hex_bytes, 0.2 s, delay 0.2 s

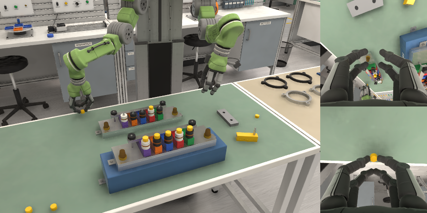R -351 642 1047, -11 97 22, -90 0 -44, 13, tips 18 -14 146, 18 15 146, -18 5 146, -18 -6 145. L 190 510 980, -24 97 -1, 1 0 -100, 26, tips 18 21 146, 18 -21 147, -18 -20 146, -18 21 147. Base. Camera 680, 0 52 85, 100 0 0

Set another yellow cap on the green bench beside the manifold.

99A75B6DA7D37F4727FFF80081B7F18007D47EC8007D47EB80082D7E4800800800800800800CB2800800800800800800800800800800800800800800800
